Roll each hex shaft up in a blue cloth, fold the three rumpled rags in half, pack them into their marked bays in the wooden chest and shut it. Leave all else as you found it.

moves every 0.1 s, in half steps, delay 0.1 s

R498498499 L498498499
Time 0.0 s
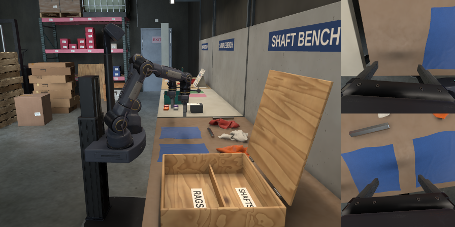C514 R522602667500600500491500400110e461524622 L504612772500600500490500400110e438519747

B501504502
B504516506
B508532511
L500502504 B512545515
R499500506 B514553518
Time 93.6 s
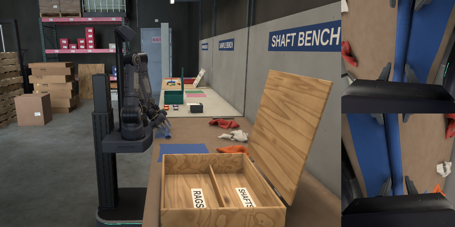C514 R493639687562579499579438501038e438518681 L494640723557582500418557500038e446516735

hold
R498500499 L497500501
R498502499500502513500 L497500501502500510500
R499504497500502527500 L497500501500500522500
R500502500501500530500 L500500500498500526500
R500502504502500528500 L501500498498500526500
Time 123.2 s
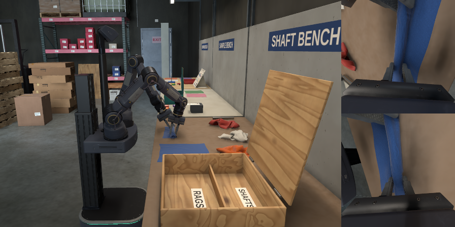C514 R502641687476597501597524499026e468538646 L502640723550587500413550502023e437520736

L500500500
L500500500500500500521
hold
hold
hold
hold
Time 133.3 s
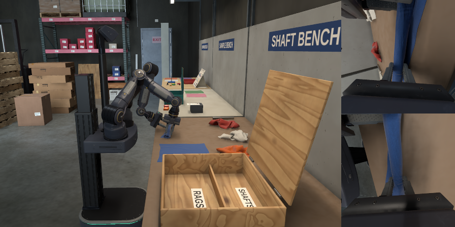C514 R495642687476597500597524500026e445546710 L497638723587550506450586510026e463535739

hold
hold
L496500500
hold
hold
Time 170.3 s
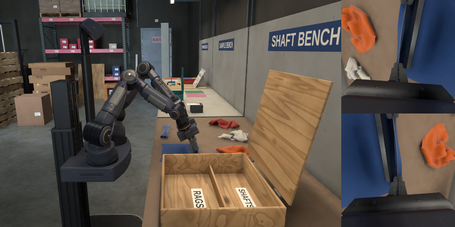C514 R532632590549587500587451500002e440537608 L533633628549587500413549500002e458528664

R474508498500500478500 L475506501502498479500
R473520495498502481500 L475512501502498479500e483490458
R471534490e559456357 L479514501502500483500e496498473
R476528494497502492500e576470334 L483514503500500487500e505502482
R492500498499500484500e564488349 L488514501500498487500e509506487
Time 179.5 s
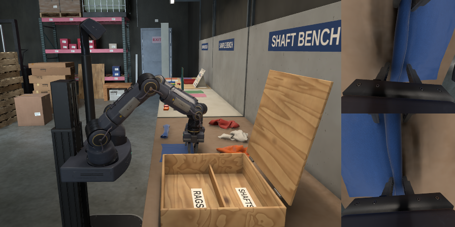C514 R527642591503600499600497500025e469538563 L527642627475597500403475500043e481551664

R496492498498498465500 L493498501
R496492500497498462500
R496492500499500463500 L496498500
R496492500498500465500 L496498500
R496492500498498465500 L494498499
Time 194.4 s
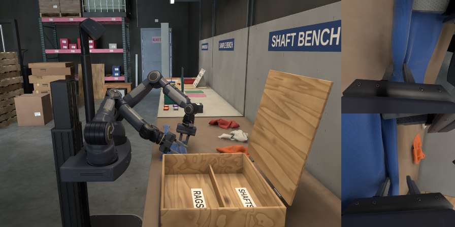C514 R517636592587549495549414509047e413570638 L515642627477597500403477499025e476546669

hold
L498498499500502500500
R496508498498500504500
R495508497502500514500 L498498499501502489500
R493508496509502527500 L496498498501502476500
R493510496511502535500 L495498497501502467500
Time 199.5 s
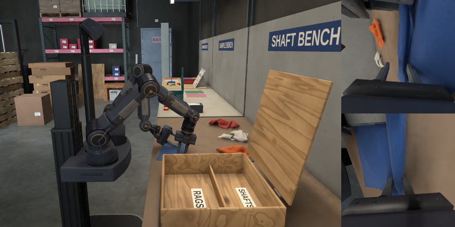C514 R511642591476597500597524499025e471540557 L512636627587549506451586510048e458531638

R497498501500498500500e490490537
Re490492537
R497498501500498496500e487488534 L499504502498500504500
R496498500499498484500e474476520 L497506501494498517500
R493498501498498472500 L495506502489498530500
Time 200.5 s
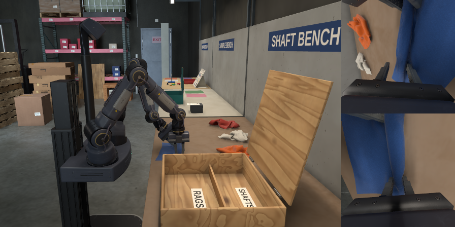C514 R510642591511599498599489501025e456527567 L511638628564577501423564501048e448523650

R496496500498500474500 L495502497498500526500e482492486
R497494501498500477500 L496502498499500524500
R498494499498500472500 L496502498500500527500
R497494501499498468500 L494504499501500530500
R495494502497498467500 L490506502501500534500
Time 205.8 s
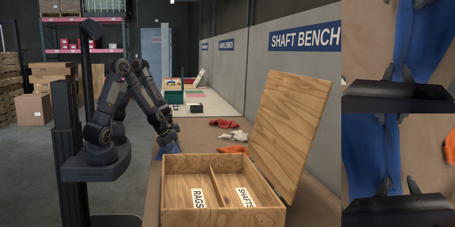C514 R506640591542591500591458500048e442521574 L506641627537593503407537502025e449523654

R494502499501500532500 L496492500503502468500e453490411
R494502499501500530500 L494492504504502471500e470498440
R495504502502500528500 L495494502503500472500
R495504502501500530500 L497492501504500471500
R493504501499500533500 L497490501504502466500
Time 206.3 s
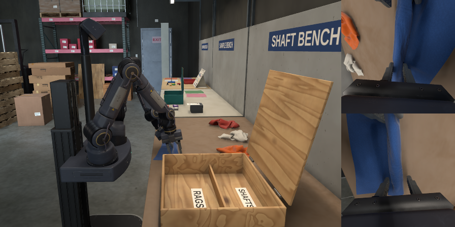C514 R505641591516599500599484500048e453525561 L505640627561579505421561504025e443522641

R493504501500500536500 L498490499503502463500
R491504500501500537500 L496490498503502463500
R494504499501500537500 L496490498505504464500
R493504501500500536500 L496488500505504464500
R495502502501500525500 L496490498504502475500
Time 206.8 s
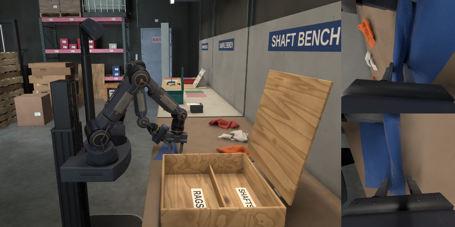C514 R503642591483599500599517500048e464533559 L504638627582556505443582509026e451528633

L498494499501500489500
hold
hold
hold
L497496501
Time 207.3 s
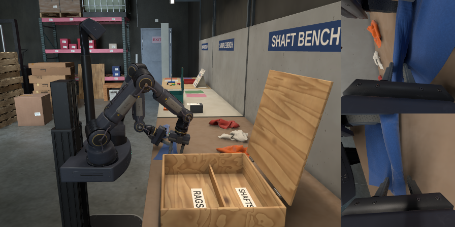C514 R503642591476597501597524500048e466535559 L504637627586550505450586510026e452530630

R498500499
hold
R498500499
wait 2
R498500499500500500460
R498500499500500500460
R498500499500500500460
hold
R497500501498500499460
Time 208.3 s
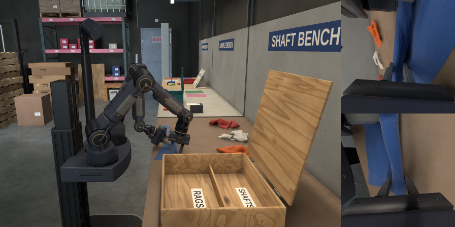C514 R503642591476597501597524500026e466535559 L504637627586550505450586510026e452530630

hold
R499498502500500500500
hold
hold
hold
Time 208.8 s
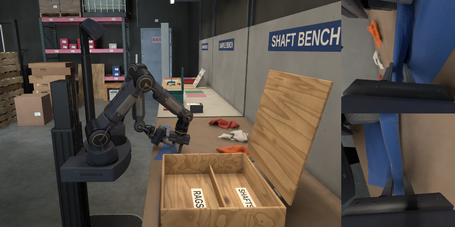C514 R503642591476597500597524501026e466535559 L504637627586550506450586510026e452530630

hold
hold
hold
hold
L498498499498500499522
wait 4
L496502503
R497498501 L496504503502500501500
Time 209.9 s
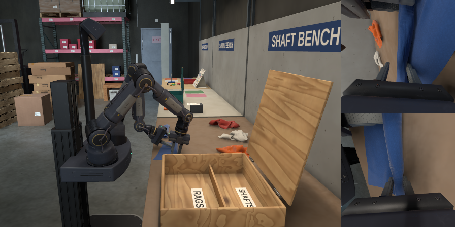C514 R503642591476597500597524499026e466535560 L504636627587549505450586509047e452530631

hold
hold
Re495496518 L499504502
Re489492539
Re484492548
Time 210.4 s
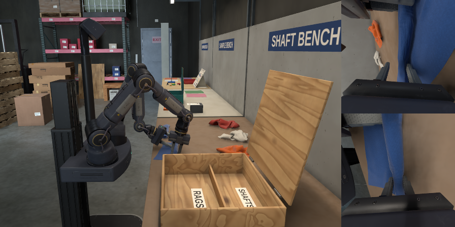C514 R503642591476597500597524499026e465534563 L504636627587549505450586509047e452530630

Re484494548 Le499504493
Re486496549
Re485498551
Re483500550
R495496502499498488500 L496506503496500512500
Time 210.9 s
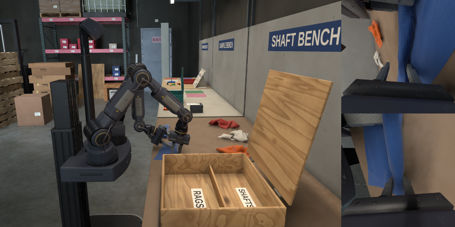C514 R503642591476597500597524499026e461533576 L504636627587549505450586509047e451530630

R493496501498498477500e460474518 L496506503492498525500
R492496503499498468500 L492506503489498535500
R493496501498498465500 L493506501488498537500
R495494502499498463500 L493506501490498537500
R496494500498498465500 L493506501493498537500
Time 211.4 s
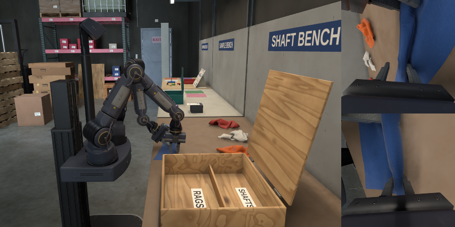C514 R502642592499600499600501499026e449525579 L503638627573569502431573502047e445522645

R496494500498500470500 L492504498495500531500e465486502
R496496500498500474500 L494502499497500528500e467490481
R498496499498500477500 L494502499499500524500e473496473
R498494499498498477500 L497500496499500520500
R497494501498498479500 L499502497500500518500e506500514
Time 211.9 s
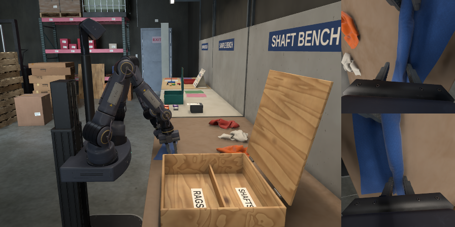C514 R501641592524597497597476500026e439523584 L502639627552585500415552500048e438519642

R497494501499500479500 L496502500501500521500e527502548
R497496501499500479500 L493504501500500522500
R496494500498500474500 L493504501500500527500
R496492500497498467500 L493504501500502531500
R496492500497498462500 L491504500500502536500
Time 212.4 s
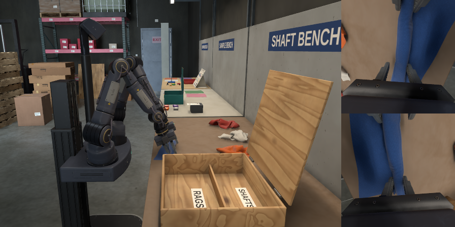C514 R501641592544590496590456501026e430523593 L502640627534594500406534499048e447522658

R496492500495498461500 L491504500500500536500
R496490500494498463500 L491506500500500536500
R496490500496498464500 L492506498500500536500
R496490498496498464500 L492504498500500536500
R496490498495496466500 L494504499500500536500
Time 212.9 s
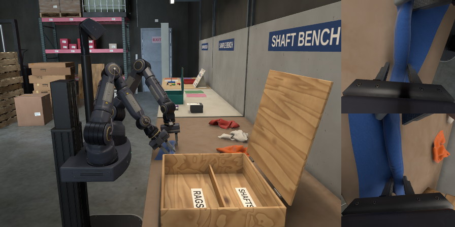C514 R500639592571570494571429505026e416535615 L500641627503600500400503500048e458528666

R494490499495496466500 L493504501500500536500
R494490499495498466500e456582565 L494502499500502536500
R496492498497498476500e470560545 L495500497499502524500
L496500498500500509500
hold
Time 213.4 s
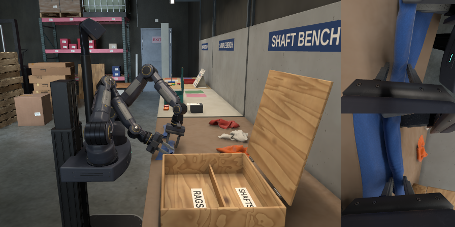C514 R500637592587550494550414510026e407551629 L499642627476597499403476501048e467535666

hold
hold
hold
R497498496
hold
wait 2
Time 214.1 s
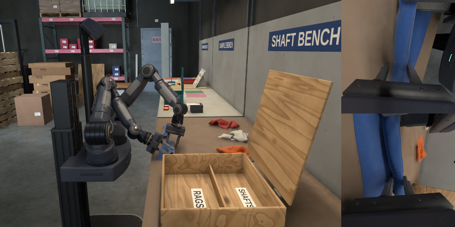C514 R500637592586550494550414510026e407551629 L499642627476597500403476500048e466535666

hold
hold
L498498499500500500460
L498498499500500500460
L498498499500500500460
hold
L499500497500500500467
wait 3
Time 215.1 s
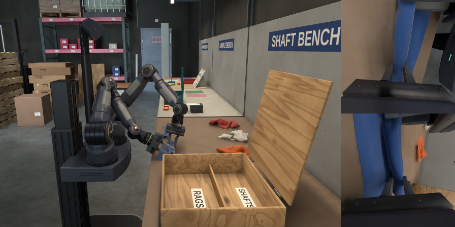C514 R500637591586550494551414510026e408551629 L499642627476597500403476501026e467535666

R496498498500500500522
hold
hold
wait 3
R498506499500500500500
hold
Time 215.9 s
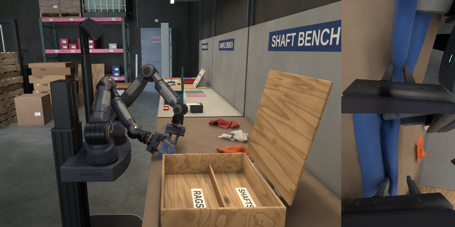C514 R500636591587549494550414509047e407550628 L499642627476597500403476500026e467535666

R498506499500500504500 L498496499499502497500
R496506500505500516500 L496496500501502485500
R494508499510502530500 L494496499501502471500
R492508498513502536500 L494496499502500465500
R492506498512502538500 L494496499502500465500
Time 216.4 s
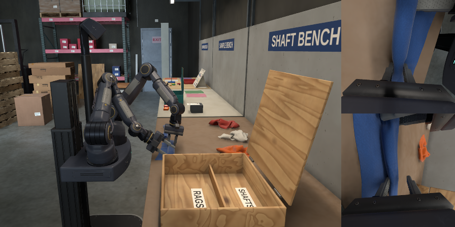C514 R499637592580560496561421505047e414537617 L498642627489599501401489500026e461530665

R494506499510502537500 L496496500502500465500
R494506499508500538500 L496494500502500465500
R493506501504500536500 L496494500502500465500
R494504499501500537500 L496494500503500463500
R493504501499500538500 L496494500503502463500
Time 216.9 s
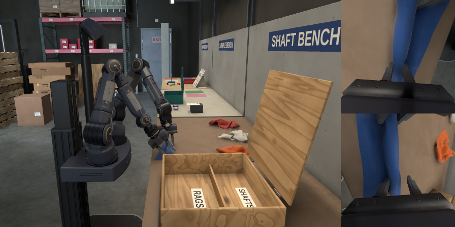C514 R498639592556583500583444499048e426522593 L497642627521598503402521500026e449522659

R494502499500500536500 L496494498502502465500
R494502499501500532500 L496494498501500467500
R494502499501500530500 L496494498502500470500
R494502499501500525500 L495492502504500475500e430506383
R496502500501500521500 L494492504504500479500e456508433
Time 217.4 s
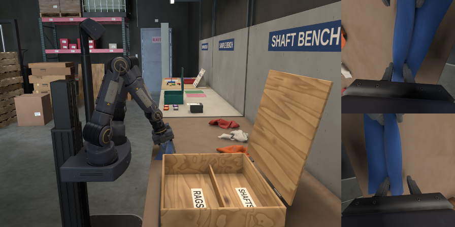C514 R497640591529596499596471500048e436520579 L497641627549587504413548503026e433520634

R496502500501500516500 L496494503503500481500e493504487
R496502503501500516500 L500496500501502480500
R495502502499500520500 L500494500500502478500
R496502500500500527500 L498490499503502472500
R494504499501500532500 L496490500504502466500
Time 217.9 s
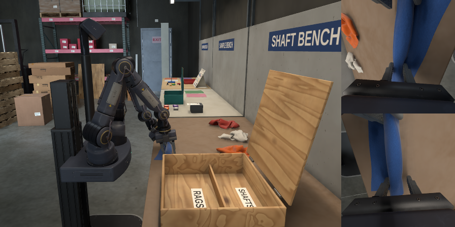C514 R496641591512599499599488500048e443522575 L496640627564577505423564505026e436521635

R494502499502500535500 L496490498505502464500
R491504500500500536500 L496490498504502466500
R493504501500500536500 L496488500504504466500e516538429
R493502501500500531500 L496490500502504470500e512538432
R496500500502500519500 L496492500501502480500e508526459
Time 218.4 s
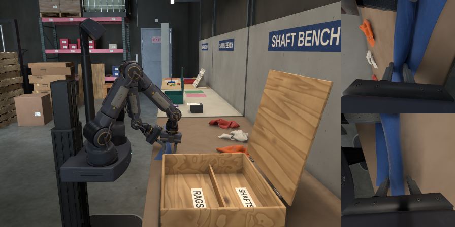C514 R495642591481598500598519500048e455528574 L496638627584554505446583509026e441529620

Le503508490
hold
hold
hold
hold
R499500502
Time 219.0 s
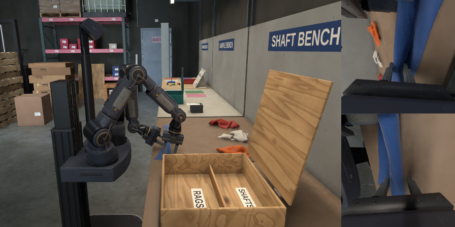C514 R494642591475597500597525500048e456529574 L496637627587550505450586510026e442530619

R499500502498500499500
hold
hold
L498496499
R497500501500500500460
R497500501500500500460
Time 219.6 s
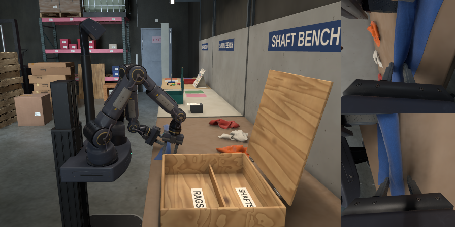C514 R494642592476597500597524500048e456529574 L496637627587550505450586510026e442530619

R497498501500500500460
R498498499500500500460
hold
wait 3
L497498501500500500522
hold
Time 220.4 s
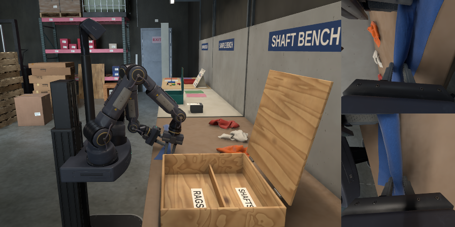C514 R494642592476597500597524500026e456529574 L496637627587550505450586510026e442530619

L497498501498498499500
hold
hold
hold
hold
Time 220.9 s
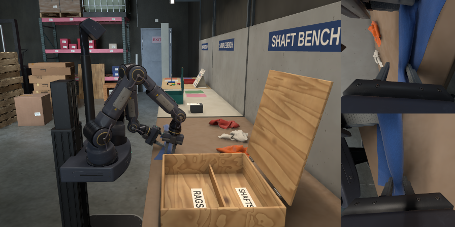C514 R494642591476597499597524498026e456529574 L496637627587549506451586509047e441530619

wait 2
Le526500520
Le544500536
Le550502543
Le546506542
Re494500515 Le535506532
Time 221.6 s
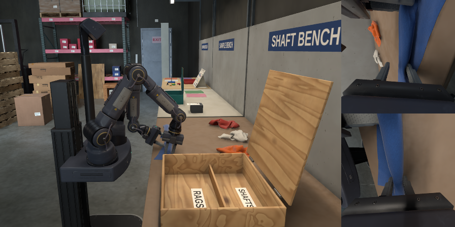C514 R494642591476597499597524499026e457529574 L495637627587549506451586509047e449530627

Re491502531
Re488502541
Re487504543
R497498501502498496500e483502538 L499504502499500506500
R496498503499498484500e466490523 L499506502495500518500
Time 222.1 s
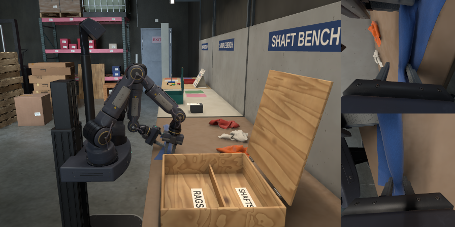C514 R494642591477597500597523499026e453530584 L496637627586550505449586509047e451529630

R496498500499498470500 L496506503492498529500
R496496500499498466500 L495506502489498535500
R496496500498498465500 L494506499488498537500
R497496501498498465500 L494506499490500537500
R497496501499498463500 L494506499493500537500
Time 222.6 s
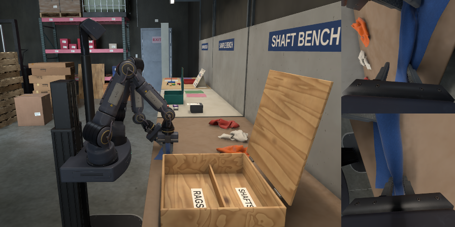C514 R494642592505600498600495499026e440524585 L495638627568573501427568501048e444521649

R498494499499498463500 L494506499497500537500
R498494499497498462500 L496504498499500538500e481490515
R498494499498500465500 L497502496498500535500
R498494499499500468500 L496502498500500531500
R498494499497498467500 L494504499500500531500
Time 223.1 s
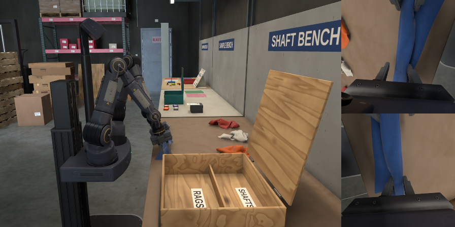C514 R494641592536593496593464501026e429522591 L494639627542591500409542500048e441519656

R497492501496498464500 L494506499501500534500
R497492501497498462500 L494506499500500536500
R497490501497498462500 L492506498499502538500
R498490499496498464500 L494504499500502536500
R498490499496498464500e462542566 L494504499500502536500
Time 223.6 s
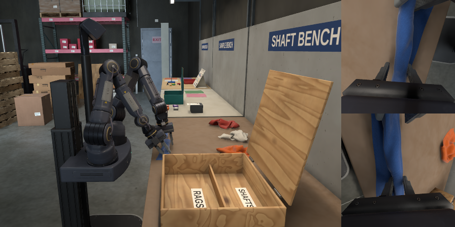C514 R494640592564577494577437504026e416528605 L493641627513599500401513500048e452524667

R496490498496498464500e465548563 L494504499500500536500
R496490498496496464500e463558569 L494504499499500538500
R496490498496496464500e461570572 L494504499501500538500
R497490501495498466500e462572566 L494502499501500534500
R498492499496498478500e475550541 L496502498500500522500
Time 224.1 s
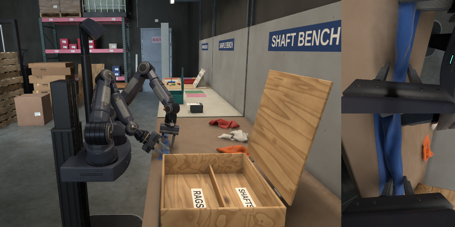C514 R493638592584553494554416509026e407543623 L492642627480598500402480500048e463533669

Re489524517
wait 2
L498498499
hold
L498498499500500500460
L498498499500500500460
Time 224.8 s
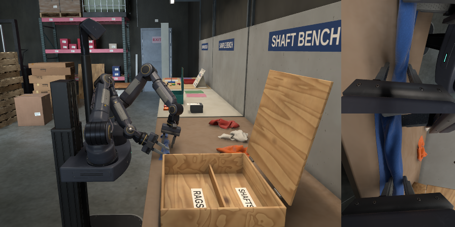C514 R493637592586550494550414510026e405546625 L492642627476597500403476500048e465534670

L498498499500500500460
L498500499500500500460
hold
L501500498
hold
hold
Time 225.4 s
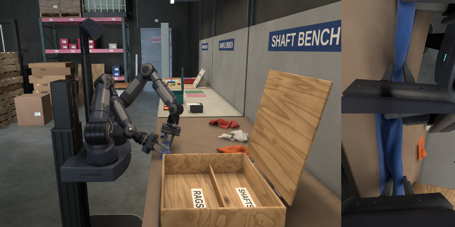C514 R493637592586550494550414509026e406546625 L492642627475597499403475501026e465534670

R496498500500500500522
hold
hold
R498498499
hold
hold
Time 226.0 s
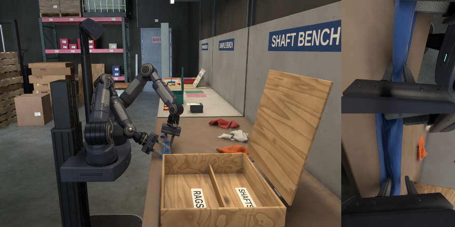C514 R494636592587549494550414509047e405546625 L492642627475597500403475499026e465534669

hold
hold
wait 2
R496506498501500507500 L496498498499502493500
R496506498507500522500 L496498500501502480500
R495508497510502532500 L496498500502502470500
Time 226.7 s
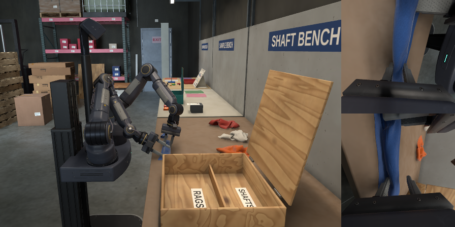C514 R493637592585552494552415509047e407541621 L492642627479598500402479499026e463532669

R495508497513502536500 L496498500502502465500
R494506499510502537500 L496496500502502465500
R496506498509502539500 L497496501502500465500
R496506498506502537500 L498496499502500465500
R495506497502500535500 L498496499503500463500
